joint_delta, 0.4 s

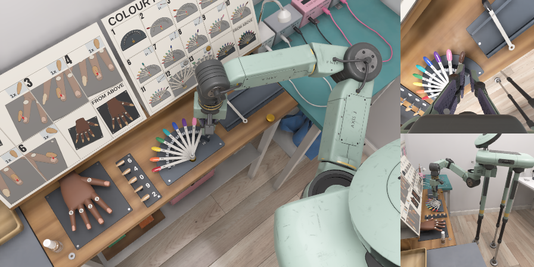R joints 34 107 -74 123 -67 94 -71, 548 197 78, 0 0 -100, -29 -96 0, 10. Torso joints 554. Base. Camera 109 338 1048, 40 -10 -91, -24 -97 1

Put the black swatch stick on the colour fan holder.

R555457518495477544278500 B500500500
